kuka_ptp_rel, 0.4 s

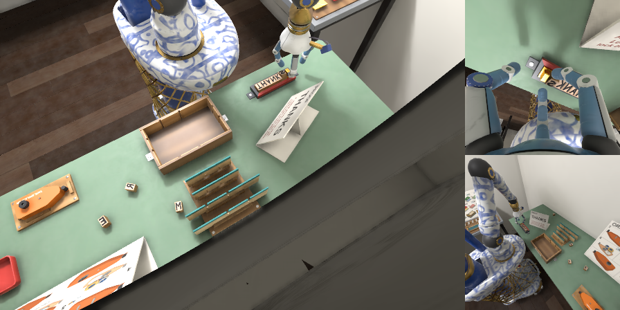R joints -25 21 16 125 -10 34 145, 340 233 52, 0 1 -100, -11 -99 -1, 51, tips 0 -48 147, 23 13 147, -23 13 147. Torso joints 467. Camera 737 -255 736, -34 21 -91, 59 81 -3

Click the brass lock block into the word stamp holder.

PTP_REL {A1 -1.28, A2 2.06, A3 -0.73, A4 -0.28, A5 -0.95, A6 -1.74, A7 1.35}
GRIP(51.3)
